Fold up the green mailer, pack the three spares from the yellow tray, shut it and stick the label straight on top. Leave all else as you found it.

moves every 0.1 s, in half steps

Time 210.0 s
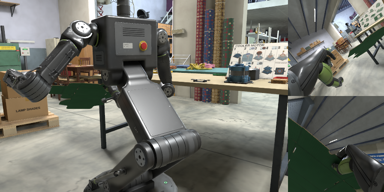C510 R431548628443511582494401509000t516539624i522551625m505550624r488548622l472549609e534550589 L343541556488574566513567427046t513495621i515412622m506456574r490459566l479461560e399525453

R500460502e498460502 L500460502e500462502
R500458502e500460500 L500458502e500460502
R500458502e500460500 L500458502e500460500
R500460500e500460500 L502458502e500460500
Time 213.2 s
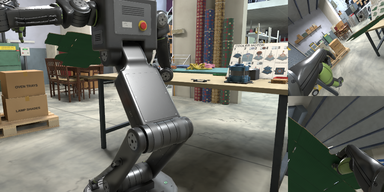C510 R434472625443498582501400499000t516539624i522551625m505550624r488548622l473549609e533527591 L334474562486590540531543415046t513495621i515412622m506456574r490459566l479461560e369465454

L502498502
B500500498
Ri496474486r501495498l502498499 B500500492
B500500483
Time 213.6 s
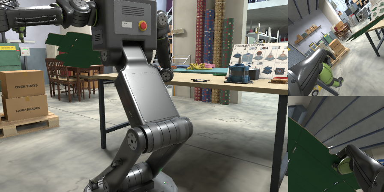C510 R435473625444498583501400499000t516539624i522551626m504550624r487548622l473548609e533527591 L335474563486590540530543415046t513495621i515412622m506456574r490459566l479461560e369465456

B500501473
B499501464
B499501456
B499501448
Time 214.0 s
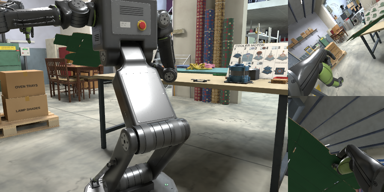C510 R445473629452498588501400498000t516538624i522551626m504550624r487547622l473548609e539527584 L339474578490590542521543412046t513495621i515412622m506456574r490459566l479461560e361465467

B500502441
B500502435
B499501430
B499501426
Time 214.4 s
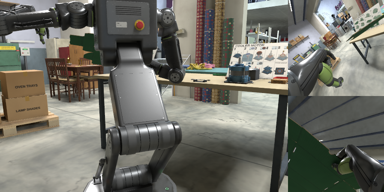C510 R464473633470498595500400498000t516538624i522551626m504550624r487547622l473548609e548527571 L350474604499590543503543410046t513495621i515412622m506456574r490459566l479461560e351465490

Rr502494497l501498499 B499502423
B499502421
B499502419
B499502419
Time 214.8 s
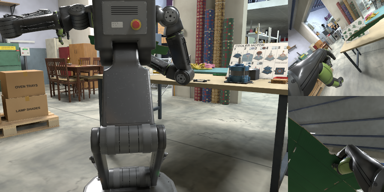C510 R489473632494498600500400498000t516538624i522551626m504550624r488547622l472548609e556527552 L372474631509590542481543412046t513495621i515412622m506456574r490459566l479461560e345465521

B499502421
B500502423
B500502427
B499501431
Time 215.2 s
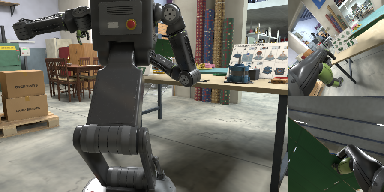C510 R513473627518498598500400498000t516538624i522551626m504550624r488547622l472548609e558527533 L398474653518590538461543418046t513495621i515412622m506456574r490459566l479461560e346465553

B499501436
B499502442
B500502449
B500501457
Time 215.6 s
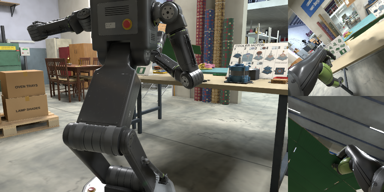C510 R529473618535498594499400498000t516538624i522551626m504550624r488547622l472548609e557527518 L421474665525590535447543427046t513495621i515412622m506456574r490459566l479461560e352465575

B500500465
B499500474
B500500483
B500501492
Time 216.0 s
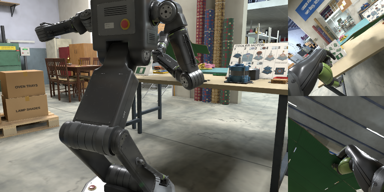C510 R537473613543498590499400499000t516538624i522551626m504550624r488547622l472548609e556527511 L433474669528590532441543431046t513495621i515412622m506456574r490459566l479461560e357465586

Ri496473485r501495497 B501504496
B503511494
B506521489
B509531483
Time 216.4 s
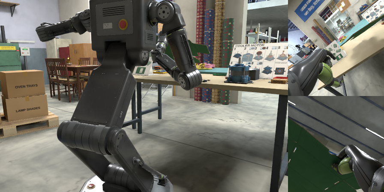C510 R535472614545498589499400498000t516538624i522551626m504550624r488547622l472548609e552527513 L433474672528590532440543433046t513495621i515412622m506456574r490459566l479461560e354465591

B512539478
B514545474
B516551471
B517555468
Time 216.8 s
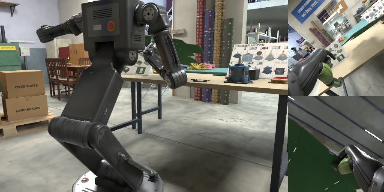C510 R527472624551498586499400499000t516538624i522551626m504550624r488547622l472548609e536527521 L429474690531590530435543437046t513495621i515412622m506456574r490459566l479461560e345465614

B518557467
B518557467
B517556468
B517554469
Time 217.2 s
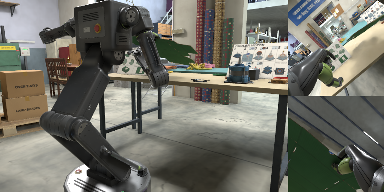C510 R517473637560498580499400499000t516538624i522551626m504550624r488547622l472548609e516527533 L426474712534590526429543444046t513495621i515412622m506456574r490459566l479461560e335465645

B516550471
B514544474
B511537478
B508529483
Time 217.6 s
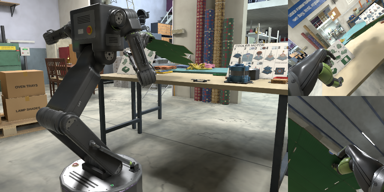C510 R511473648566498575499400499000t516538624i522551626m504550624r488547622l472548609e502527544 L427475730536590523425543450046t513495621i515412622m506456574r490459566l479461560e330465670

B506521489
B503511494
hold
hold
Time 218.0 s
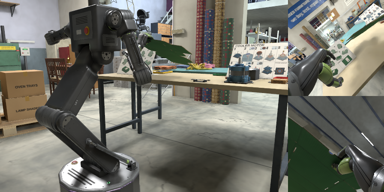C510 R509473651568498573499400499000t516538624i522551626m504550624r488547622l472548609e498527547 L427475735536590522423543452046t513495621i515412622m506456574r490459566l479461560e329465678

hold
hold
hold
hold
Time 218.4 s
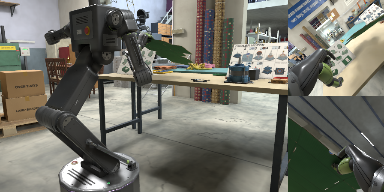C510 R509473651568498574499400499000t516538624i522551626m504550624r488547622l472548609e498527547 L427474735536590523423543452046t513495621i515412622m506456574r490459566l479461560e329465677

hold
hold
R511520517500498496500
R521544538499496492500
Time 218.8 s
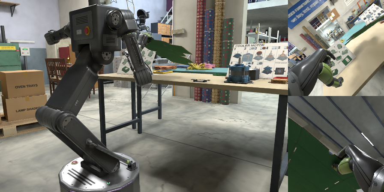C510 R510474652567498574498400499000t516538624i522551626m504550624r488547622l472548609e499527548 L427474734536590523423543452046t513495621i515412622m506456574r490459566l479461560e329465677

R528552546499496490500
R528550546499496490500
R526550546499496492500
R525550544499496492500 L500498498
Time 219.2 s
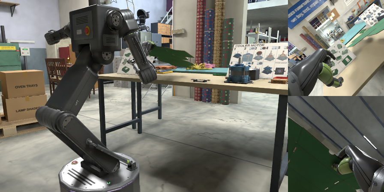C510 R515486663565494576491400500000t516538624i522551626m504550624r488547622l472548609e505525553 L427474735536590523423543452046t513495621i515412622m506456574r490459566l479461560e329465677

R525550544499496490500
R525550544499496490500
R521550538499496492500
R518550531500496494500
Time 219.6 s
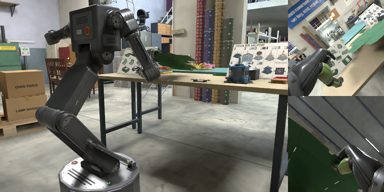C510 R520497673562490578484401501000t516538624i522551626m504550624r488547622l472548609e509523560 L427474735536590523423543452046t513495621i515412622m506456574r490459566l479461560e329465677

R511550517
R502550504
R496550494498500500500
R493550490
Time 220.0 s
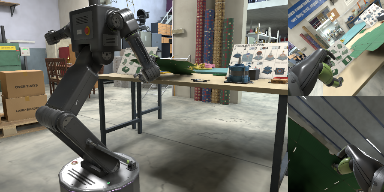C510 R521509675560491579483402502000t516538624i522551626m504550624r488547622l472548609e509523563 L427474735536590523423543452046t513495621i515412622m506456574r490459566l479461560e329465677

R493550488498500502500
R491552489498500502500
R493552488498500502500
R495550488496500502500
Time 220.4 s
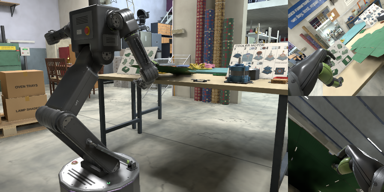C510 R519519673560492579484401503000t516538624i522551626m504550624r488547622l473548609e506524563 L427474735536590523423543452046t513495621i515412622m506456574r490459566l479461560e329465677

R495550490496500504500
R495548492496500504500
R496546494496502504500
R496544494494502504500
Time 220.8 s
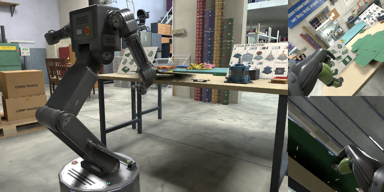C510 R518532672561497579487401506000t516538624i522550626m504550624r488547621l473547608e503525564 L427474735536590523423543452046t513495621i515412622m506456574r490459566l479461560e329465677

R498540494
R500536496496500502500
R500534498494500504500
R500530498m500497499r501496498l500501500
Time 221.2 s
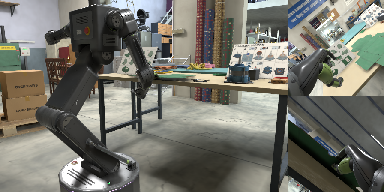C510 R517541671561501579489401510000t515538624i521550625m504550624r488547621l473547608e501526566 L427474735536590523423543452046t513495621i515412622m506456574r490459566l479461560e329465677

R500518496498500502500
hold
hold
R502498498498500500500
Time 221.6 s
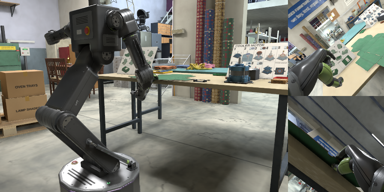C510 R517543671561502579490401511000t515538624i521550625m504549624r488547621l473548608e500526567 L427474735536590523423543452046t513495621i515412622m506456574r490459566l479461560e329465677

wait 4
Ri497473484r500497499
hold
hold
R500504500
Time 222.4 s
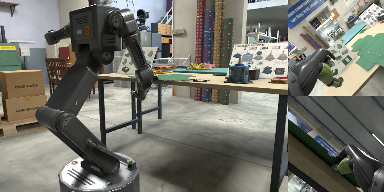C510 R517543671561503579490401511000t515538624i521550625m504549624r487547622l473548608e500526566 L427474735536590523423543452046t513495621i515412622m506456574r490459566l479461560e329465677

R498510502498500502500
R498510502
R498510502496500502500
R498508502
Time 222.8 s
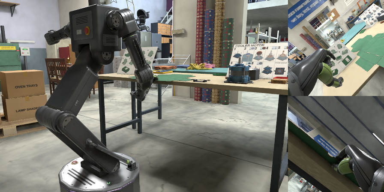C510 R517545672561505579492401512000t515538624i521550625m504550624r487547622l473548608e499526568 L427474735536590523423543452046t513495621i515412622m506456574r490459566l479461560e329465677

hold
R500506500
hold
Rt500522491i498479489m500498498
Rt500508497i500493497m500499499r500499500
Rt500499500i500501500m500501500r500501500l500501500
Rt500497500i500503500m500503500r500503500l500503500
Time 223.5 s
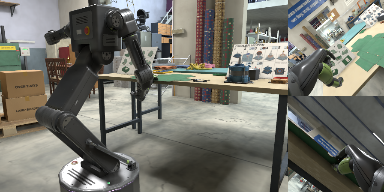C510 R517545672561505579492401513000t515538624i521553626m504551624r487548622l473548608e499526568 L427474735536590523423543452046t513495621i515412622m506456574r490459566l479461560e329465677

Rt500495500i500504500m500505500r500504499l499505500
Rt500484500i500517499m500514500r500524499l498521501
Rt500484500i500523498m501518500r501527499l499524501
Ri499518498m500517501r501519499
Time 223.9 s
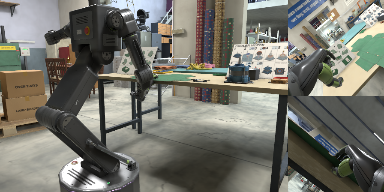C510 R517546672561506579492401513028t515524624i521569625m504565624r487569622l471567610e499526568 L427474735536590523423543452046t513495621i515412622m506456574r490459566l479461560e329465677

Rt500495500i500506500r501507500l501510500
Ri500499501r500500501l501504500
Rm500501500
Rr500499500
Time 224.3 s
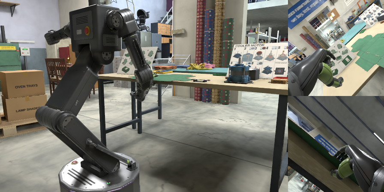C510 R517546672561506579492401513041t515519624i521575625m504574625r487575622l472576609e499526568 L427474735536590523423543452046t513495621i515412622m506456574r490459566l479461560e329465677

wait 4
R498498496
R484498479
R469498460
R462494453
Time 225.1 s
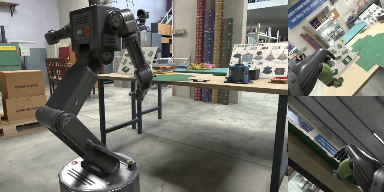C510 R513546668561506579492401514041t515519624i521575625m504575625r487575622l473576609e498527563 L427474735536590523423543452046t513495621i515412622m506456574r490459566l479461560e329465677

R464488453498498502500
R477474456488494505500e506496425
R489456457481492508500e519486410
R501436458473490512500
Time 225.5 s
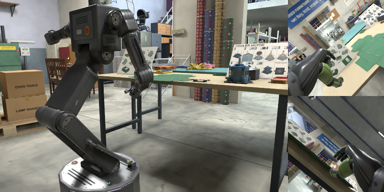C510 R508541658558515580495403522041t515519624i521575625m504575625r487575622l473576609e500526547 L427474735536590523423543452046t513495621i515412622m506456574r490459566l479461560e329465677

R511426459467486515500
R521430466465484517500
R532440473463484517500
R542454479465484515500
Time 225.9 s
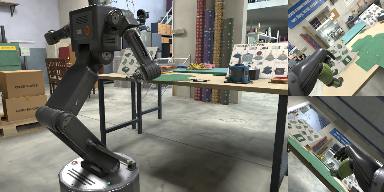C510 R512528651546543577503412548041t515519624i521575625m504575625r487575622l473577609e509517529 L427474734536590523423543452046t513495621i515412622m506456574r490459566l479461560e329465677

R551466484467484515500e580434474
R557474488465486515500e602416490
R559478489463486517500e600402498
R559478489463486517500e592392503
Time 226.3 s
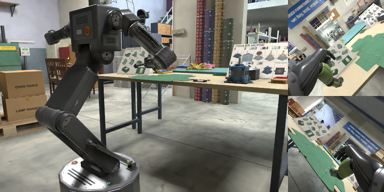C510 R522523648534564569504426567041t515519624i521575625m504575625r487575622l473577609e528500525 L427474735536590523423543452046t513495621i515412622m506456574r490459566l479461560e329465677

R559478487465486517500e579386504
R555480488467488517500
R551482488469488514500
R549482490469488512500
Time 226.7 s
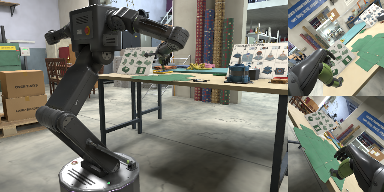C510 R535520645518585550503449586041t515519624i521575625m504575625r487575622l473577609e542477527 L427474735536590523423543452046t513495621i515412622m506456574r490459566l479461560e329465677

R545482490473490512500
R542482493475492512500
R542482493475492512500
R542482493475492512500
